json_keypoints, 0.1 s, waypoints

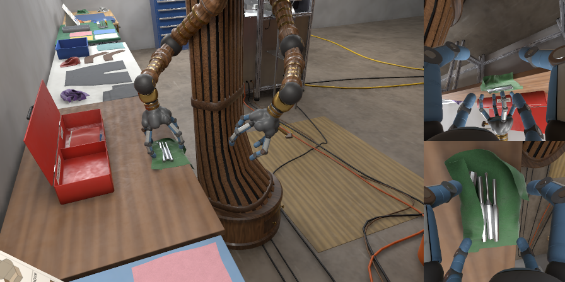R -100 -563 898, 13 12 -98, 99 -4 12, 149, tips 0 -85 179, 84 0 179, 0 84 179, -85 0 179. L 241 -474 932, -56 -12 -82, 71 -57 -40, 119, tips 0 70 179, 70 0 179, 0 -69 179, -69 0 179. Base. Camera 654 -1505 1599, -42 75 -51, 88 47 -3
{"right": {"points": [-115.2, -578.1, 1015.9, -183.9, -560.0, 887.5, -16.2, -566.4, 908.2], "thumb": [0.0, -84.7, 179.3], "index": [84.4, 0.1, 179.1], "middle": [-0.1, 84.0, 179.1], "ring": [-85.0, 0.0, 178.5]}, "left": {"points": [307.6, -460.0, 1030.9, 290.5, -514.2, 904.3, 191.1, -434.1, 960.1], "thumb": [0.0, 69.6, 178.7], "index": [69.6, 0.1, 178.5], "middle": [0.0, -69.3, 178.6], "ring": [-69.2, 0.0, 178.6]}, "base": [0.0, 0.0, 0.000]}

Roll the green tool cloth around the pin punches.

{"right": {"points": [-116.1, -580.6, 1004.0, -185.0, -562.3, 875.5, -16.8, -569.4, 896.2], "thumb": [0.0, -84.6, 179.5], "index": [84.4, 0.2, 179.1], "middle": [-0.1, 84.4, 179.1], "ring": [-84.5, -0.2, 179.4]}, "left": {"points": [307.9, -459.8, 1030.7, 290.5, -513.6, 903.9, 191.0, -434.0, 960.5], "thumb": [0.0, 69.2, 178.8], "index": [69.2, 0.1, 178.6], "middle": [0.0, -69.8, 178.6], "ring": [-68.9, 0.0, 178.6]}, "base": [-0.1, 0.2, -0.001]}
